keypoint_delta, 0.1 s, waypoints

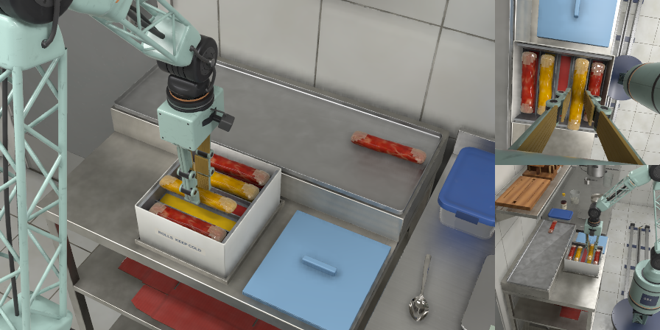R -108 1043 1026, 0 100 0, -48 0 -88, 33. Base. Camera 1209, 0 69 72, 100 0 0

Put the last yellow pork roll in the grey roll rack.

R501533501496501493501500501 B500500500
